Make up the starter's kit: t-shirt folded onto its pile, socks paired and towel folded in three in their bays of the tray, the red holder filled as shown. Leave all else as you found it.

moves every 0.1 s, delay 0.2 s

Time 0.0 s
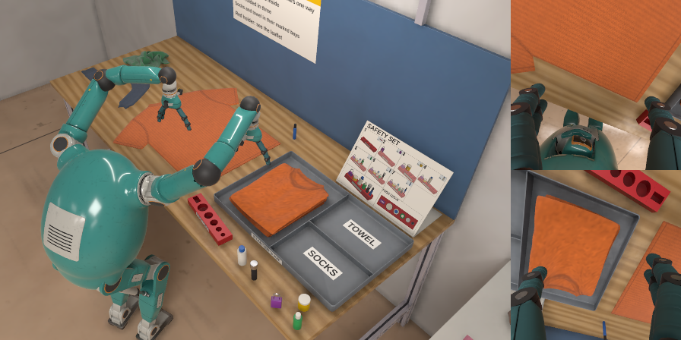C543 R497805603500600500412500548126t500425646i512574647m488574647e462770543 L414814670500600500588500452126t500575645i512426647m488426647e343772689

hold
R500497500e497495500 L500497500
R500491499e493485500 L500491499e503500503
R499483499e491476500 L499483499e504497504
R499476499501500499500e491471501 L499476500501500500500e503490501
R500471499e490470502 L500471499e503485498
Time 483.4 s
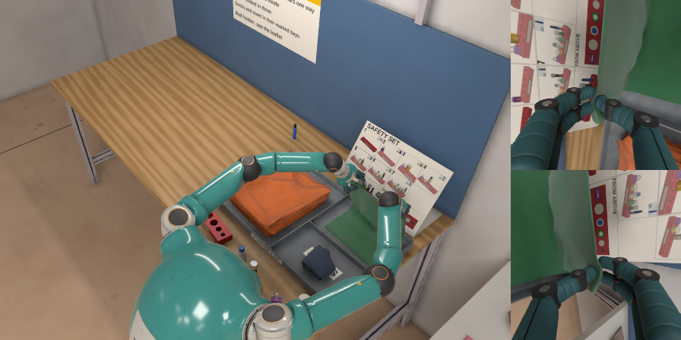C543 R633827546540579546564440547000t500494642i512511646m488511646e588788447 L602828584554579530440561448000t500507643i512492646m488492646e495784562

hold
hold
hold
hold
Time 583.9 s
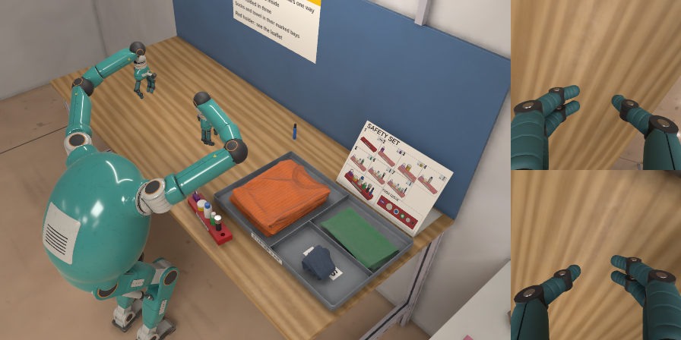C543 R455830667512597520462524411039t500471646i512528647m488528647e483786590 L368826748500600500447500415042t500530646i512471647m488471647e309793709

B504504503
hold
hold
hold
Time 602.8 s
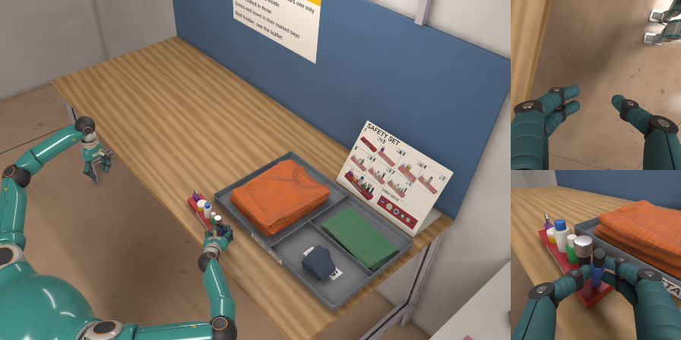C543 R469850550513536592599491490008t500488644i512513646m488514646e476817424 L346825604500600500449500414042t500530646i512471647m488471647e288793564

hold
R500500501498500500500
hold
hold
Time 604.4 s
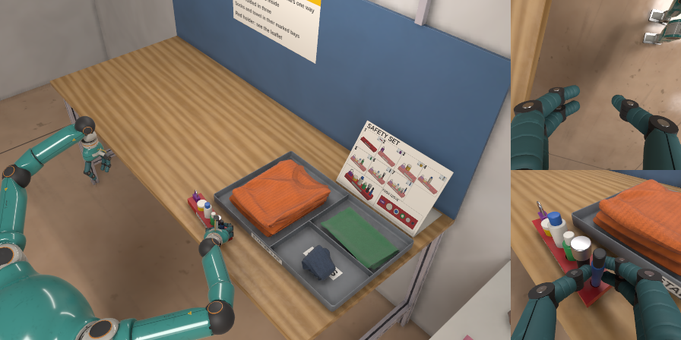C543 R469850553512554584599492491008t500488644i512513646m488514646e475806431 L346825604500600500449500414042t500530646i512471647m488471647e288793564

hold
hold
R500500500499500501500
R500500500498500501500
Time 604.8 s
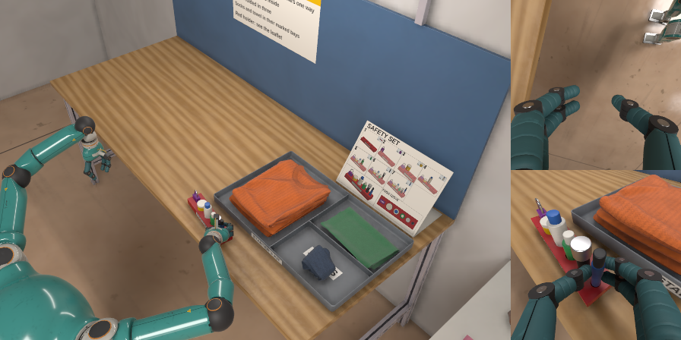C543 R469850553512556582599492491008t500488644i512513646m488514646e474805432 L346825604500600500449500414042t500530646i512471647m488471647e288793564

R500500501498500500500
R499501501
R499502501499500500500
R500502500
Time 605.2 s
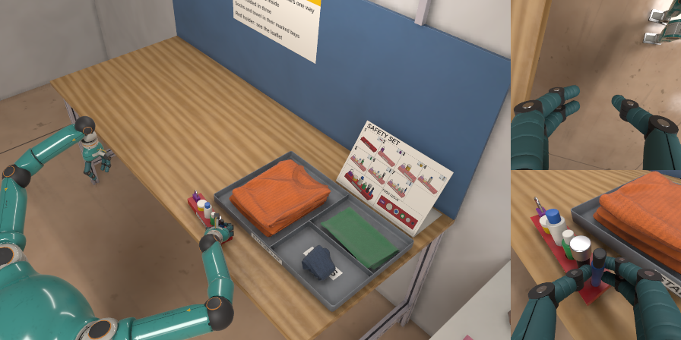C543 R469851553512558581599492491008t500488644i512513646m488514646e474805433 L346825604500600500449500414042t500530646i512471647m488471647e288793564

R500502500499500500500
R500503500
hold
hold
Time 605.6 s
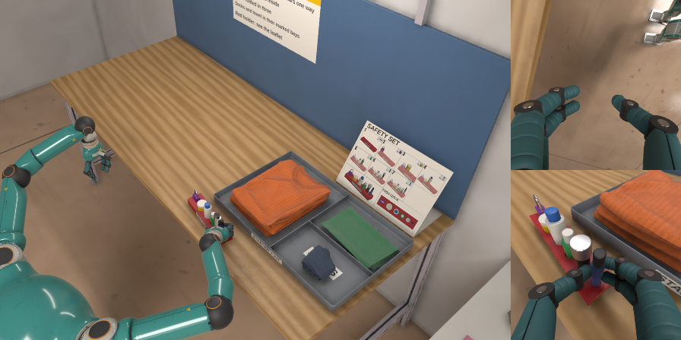C543 R469851553512559580599492491008t500488644i512513646m488514646e474805433 L346825604500600500449500414042t500530646i512471647m488471647e288793564

hold
R500501500
R500503500
R500504500
R500504500
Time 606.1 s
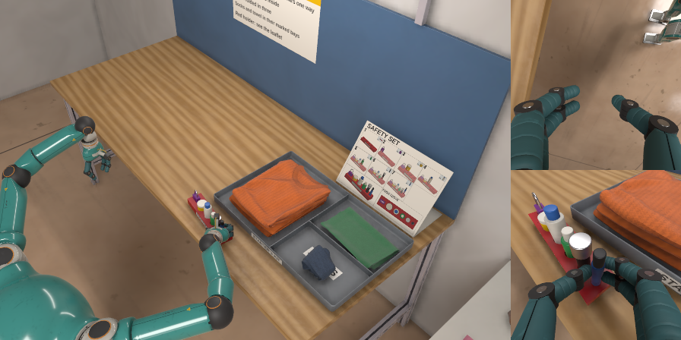C543 R469852553512559580599492491008t500488644i512513646m488514646e474805434 L346825604500600500449500414042t500530646i512471647m488471647e288793564

R500504500
R500504500
R500504500
R500503500
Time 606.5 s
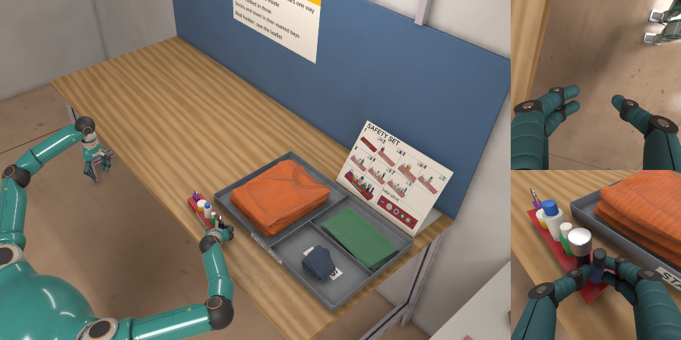C543 R469854553512559580599492491008t500488644i512513646m488514646e474806434 L346825604500600500449500414042t500530646i512471647m488471647e288793564

R500502500
R500502500
hold
hold
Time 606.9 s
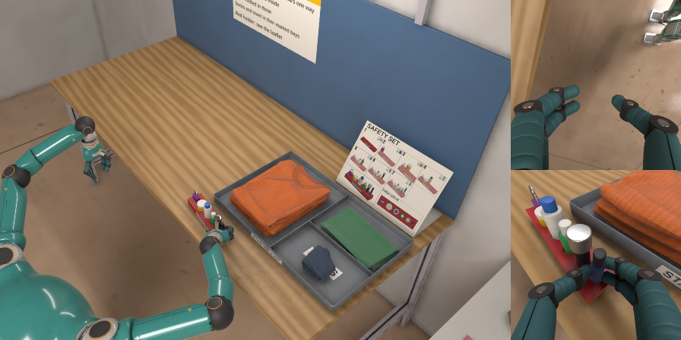C543 R469855553512559580599492491008t500488644i512513646m488514646e474807434 L346825604500600500449500414042t500530646i512471647m488471647e288793564

hold
R500501500
R500502500
R500503499
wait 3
Rt500507497i500495498m500493498
R501502500t500501500i500499500m500499500
Rt500498500i500501500m500501500
R500502500t500497500i500503500m500503500
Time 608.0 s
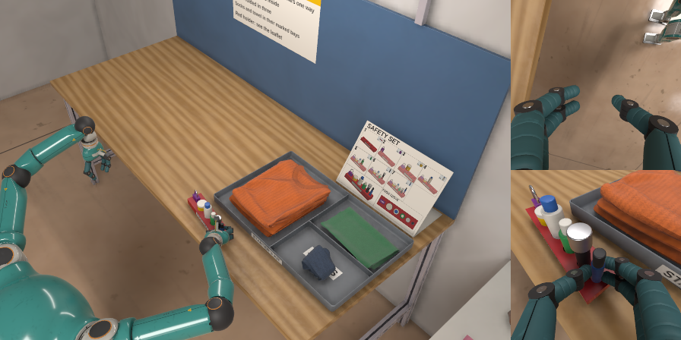C543 R469856553512559580599492491009t500487644i512513646m488514646e474807434 L346825604500600500449500414042t500530646i512471647m488471647e288793564

hold
hold
Rt500499500
Rt500498501i500501501m500501500
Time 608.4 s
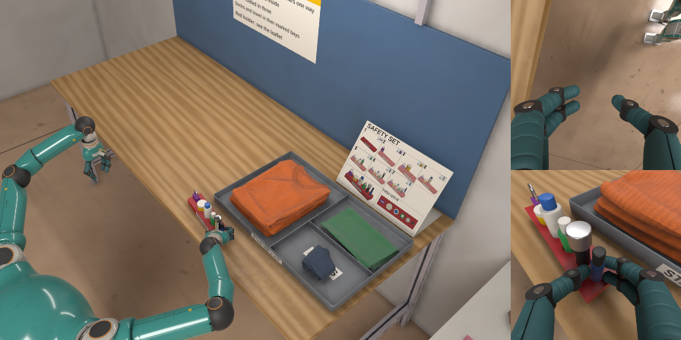C543 R469856553512559580599492491015t500484644i512516646m488517647e474807434 L346825604500600500449500414042t500530646i512471647m488471647e288793564

Rt500495501i500504501m500504500
Rt500495501
hold
Ri500502500
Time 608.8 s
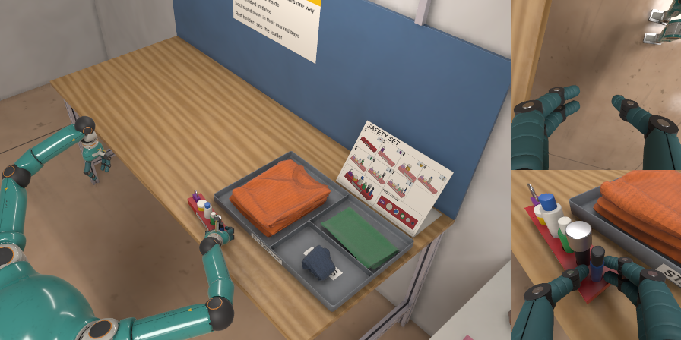C543 R469856553512559580599492491020t500481645i512518647m488519647e474807434 L346825604500600500449500414042t500530646i512471647m488471647e288793564

R500499499t500498500i500502500m500502500
R500499497t500498500i500502500
R499498494t500497500i500503500m500502500
R498497490
R498494485t500497500i500504500m500503500
